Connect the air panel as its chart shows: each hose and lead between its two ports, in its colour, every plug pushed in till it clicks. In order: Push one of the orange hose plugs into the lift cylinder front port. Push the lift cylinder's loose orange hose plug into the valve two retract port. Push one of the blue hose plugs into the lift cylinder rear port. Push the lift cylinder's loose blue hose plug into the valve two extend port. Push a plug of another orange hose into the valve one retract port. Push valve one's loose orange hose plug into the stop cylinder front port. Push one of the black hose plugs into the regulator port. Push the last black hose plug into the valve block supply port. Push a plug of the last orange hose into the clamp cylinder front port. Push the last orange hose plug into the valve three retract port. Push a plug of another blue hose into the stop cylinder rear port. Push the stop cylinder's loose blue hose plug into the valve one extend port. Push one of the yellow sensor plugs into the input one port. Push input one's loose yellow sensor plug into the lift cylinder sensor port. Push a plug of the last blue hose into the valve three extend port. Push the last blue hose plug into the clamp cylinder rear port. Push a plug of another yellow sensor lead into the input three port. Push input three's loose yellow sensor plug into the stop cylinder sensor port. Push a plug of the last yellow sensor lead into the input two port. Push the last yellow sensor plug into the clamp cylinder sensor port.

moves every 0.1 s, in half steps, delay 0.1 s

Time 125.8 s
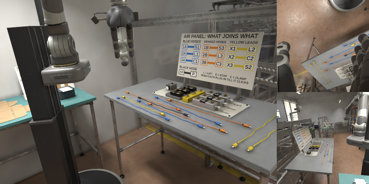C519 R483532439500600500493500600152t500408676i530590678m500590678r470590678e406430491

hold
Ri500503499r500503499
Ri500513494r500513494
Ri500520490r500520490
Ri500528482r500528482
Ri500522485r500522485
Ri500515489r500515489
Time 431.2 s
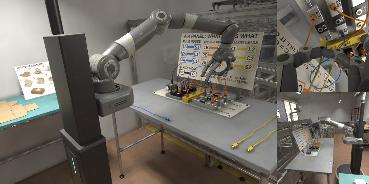C519 R617593549493597521401496488000t500488659i530594676m500506659r470594676e526505524

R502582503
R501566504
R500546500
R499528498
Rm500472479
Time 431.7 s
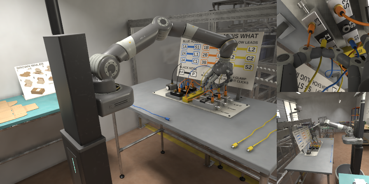C519 R618609550496597522400497495000t500488659i530594676m500506659r470594676e527513528

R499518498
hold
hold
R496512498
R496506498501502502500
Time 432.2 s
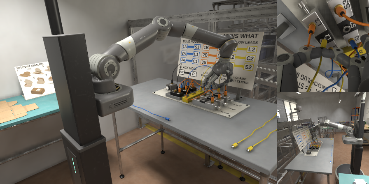C519 R619609550496597522400497495000t500487659i530594676m500506659r470594676e527513528

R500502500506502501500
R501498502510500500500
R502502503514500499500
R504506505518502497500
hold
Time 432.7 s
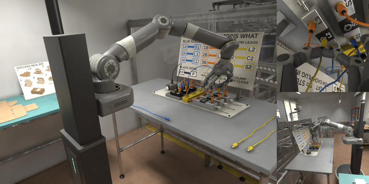C519 R619609551497595531400498496000t500488659i530594676m500506659r470594676e528511526

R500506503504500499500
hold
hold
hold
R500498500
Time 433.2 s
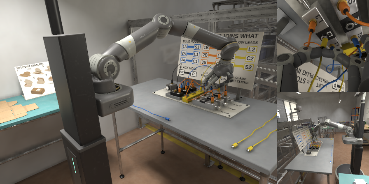C519 R619609551498594534400499496000t500488659i530594676m500506659r470594676e528510525

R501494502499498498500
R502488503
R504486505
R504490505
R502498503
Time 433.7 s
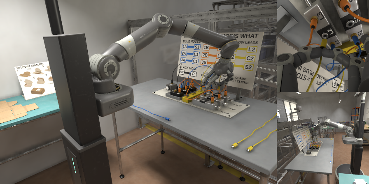C519 R620607552499594534400500495000t500488659i530594676m500506659r470594676e527509525

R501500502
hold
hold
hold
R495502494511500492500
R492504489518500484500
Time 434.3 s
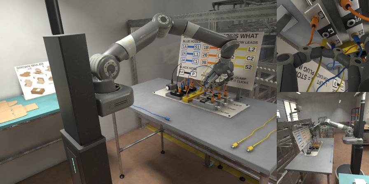C519 R620607552498594534400500495000t500488659i530594676m500506659r470594676e528509525

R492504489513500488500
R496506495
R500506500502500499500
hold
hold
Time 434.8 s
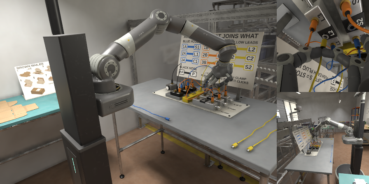C519 R619608551506590543400509496000t500488659i530594676m500506659r470594676e525504524

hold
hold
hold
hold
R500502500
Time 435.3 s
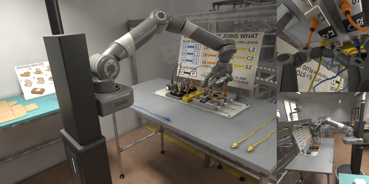C519 R619608551506590543400509496000t500488659i530594676m500506659r470594676e525504524

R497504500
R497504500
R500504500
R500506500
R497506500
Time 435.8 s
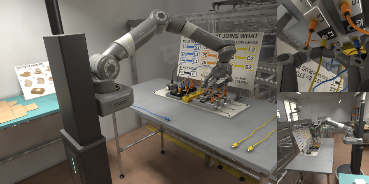C519 R619609551506590543400509496000t500488659i530594676m500506659r470594676e525505524

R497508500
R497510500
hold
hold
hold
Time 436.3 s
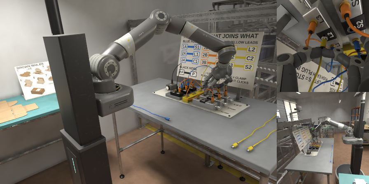C519 R618610550506590543400509496000t500488659i530594676m500506659r470594676e525505525

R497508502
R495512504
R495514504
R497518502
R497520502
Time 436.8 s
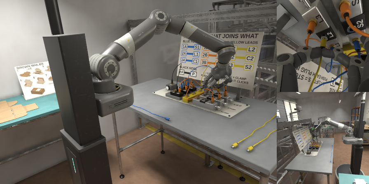C519 R618610551507590543401509496000t500488659i530594676m500506659r470594676e525505525

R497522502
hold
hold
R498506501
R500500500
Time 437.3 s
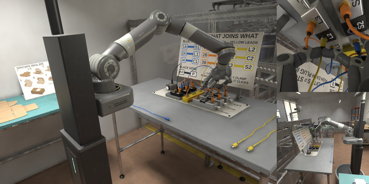C519 R618612551507590543401509496000t500487659i530594676m500506659r470594676e525506525

hold
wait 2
R500498500t500517488i500503499m500475482r500503499
R500496500t500507494i500512494m500490492r500515493
Rt500494499i500522488m500508499r500518490
R500496500t500490501i500521487m500514501r500521487
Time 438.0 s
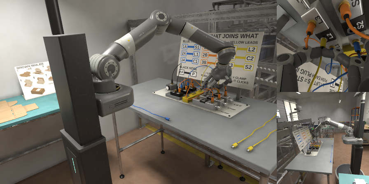C519 R618611551506590543400509496000t500487659i530598674m500506660r470599674e525505525

Rt500490499i500516489m500515501r500516489
R499498498i500511491m500511502r500513490
Rt500497499m500504500
hold
Rm500499500
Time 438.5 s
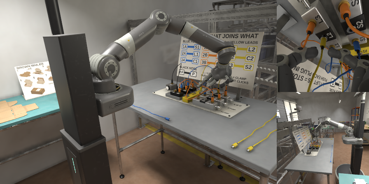C519 R618611551506590543400509496021t500477658i530623659m500521660r470623658e525505525

R500498500t500497500i500501499m500503500
R499488496500500497500
R500476493498500491500
R500456490493502480500
R499440488486504471500e431452539
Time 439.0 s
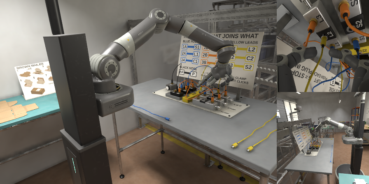C519 R618608550509590543401512496025t500475657i530624657m500523660r470624657e523503525

R500428493479506466500
R502422499473508463500
R500418500469512468500
R498416501470514477500
R494416502474512489500
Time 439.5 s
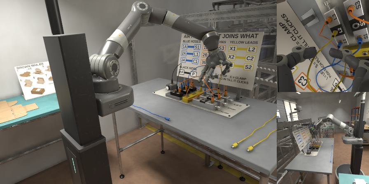C519 R619589548538590523408540496026t500475657i530624657m500524660r470624657e500491537

R491420504477510500500
R491438502481510504500
R491458502486506505500
R496478501492504503500i500501499
hold
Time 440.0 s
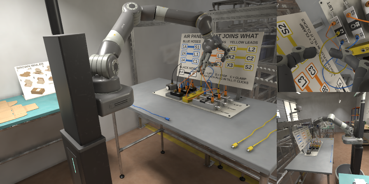C519 R616570548541591503409541496026t500475657i530624657m500524660r470625657e491491543

R500500500498500501500
Ri500502499
R499498498
R500488500
R500476500
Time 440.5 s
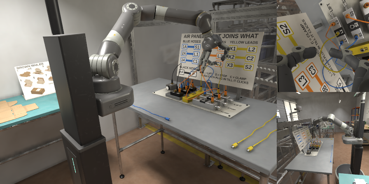C519 R616569548541591502409541496026t500474657i530625657m500524660r470625657e490491543

R498462497501500504500
R491454492500498513500
R478458481498494524500
R464468472496490535500
R446484461496486538500
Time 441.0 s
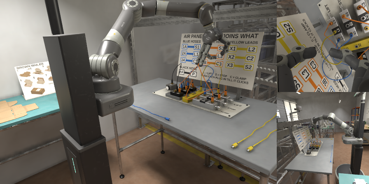C519 R614560546532595502406533493026t500474657i530625657m500524660r470625657e493487538

R430496453496484535500i500499500
R417506449496482528500
R413510450497482520500
R409514455498484514500
R409514465497486510500
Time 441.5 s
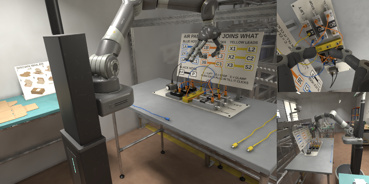C519 R594559534506600502403506478026t500474657i530624657m500524660r470625657e492478530

R407516489496486508500i500500501
R405518513498490507500e432478499
R407518532498492504500i500500501e427482499
R406516545497492502500
R407516549498494501500
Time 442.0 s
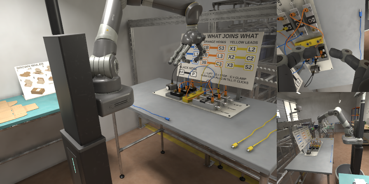C519 R569563533501600501406501467026t500474657i530625657m500524660r470625657e472470527

R408518551500494503500i500501499
R408518551500494503500
R410518550500492503500
R409516548500492503500
R409516548498494501500
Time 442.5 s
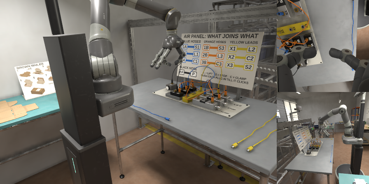C519 R543568547500600500408500461026t500474657i530623658m500524660r470625657e453465524

R409516548498494501500
R408516551500494503500
R410518550500492503500
R411520549501492502500
R413526547501494502500
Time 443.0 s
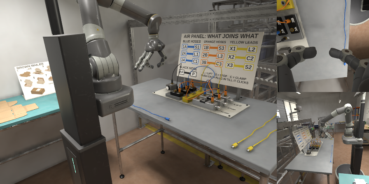C519 R518572561500600499410500455026t500474657i530623658m500524660r470625657e437465520

R415534546500494503500
R419546543500494503500
R422554543501492502500
R424556542500492500500
R423556540500494500500
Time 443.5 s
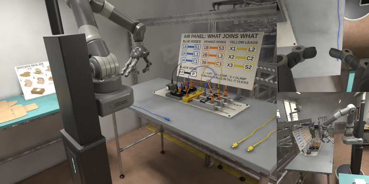C519 R495583574499600499413499450026t500474657i530623658m500524660r470625657e426469521

R424556542501494502500
R424556542501492502500
R424556542501492502500
R423556540501494502500
R424556542501494502500
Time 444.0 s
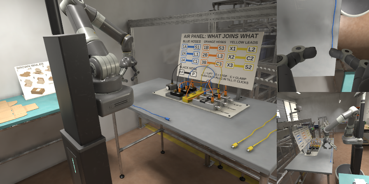C519 R473599586499600498417498444026t500474657i530623658m500524660r470625657e416477527

R425558541501494502500
R433558535501494502500
R444554529503494500500
R461542521
R478528514
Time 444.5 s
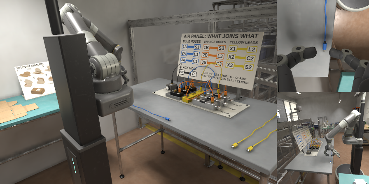C519 R454615596499600498420498440026t500474657i530623658m500524660r470625657e408487533

R491512504
hold
hold
hold
R500520503500498500500t500498500m500502500
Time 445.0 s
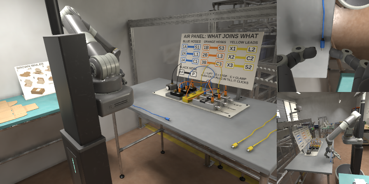C519 R451619598499600499420499440026t500474657i530623658m500524660r470625657e407490534

R498540504
R500554503
R498556501500498500500e495536526
R500544500e494528519
R500526500e498516511
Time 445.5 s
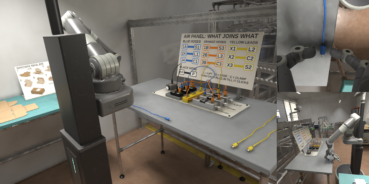C519 R451630598499600499421498439030t500473657i530623658m500526660r470625657e406497539

Re501506504
R499502498
Rt500505500m500496500
R500500500t500506500m500495500
Rm500495500
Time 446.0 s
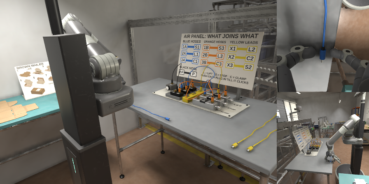C519 R451634598499600499421499438029t500473657i530623658m500525660r470625657e406499541

Rm500495500
Rt500502500m500495500
Rt500502500m500495500
Rt500503500m500495500
Rt500504500m500495500
